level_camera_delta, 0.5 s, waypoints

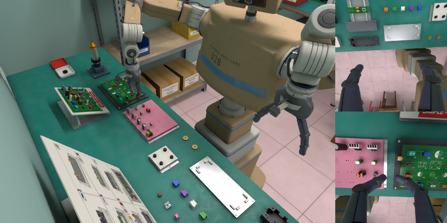R -153 719 896, 0 100 0, -60 0 80, 21, tips 0 -19 146, 0 19 146. L 309 496 444, 0 100 0, -59 0 81, 126, tips 0 75 146, 0 -74 147. Base. Camera 787, 0 68 73, 100 0 0

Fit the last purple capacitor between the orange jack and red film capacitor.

R576507357500500500499t500500500i500500500 L501501498500500500500 B500500500
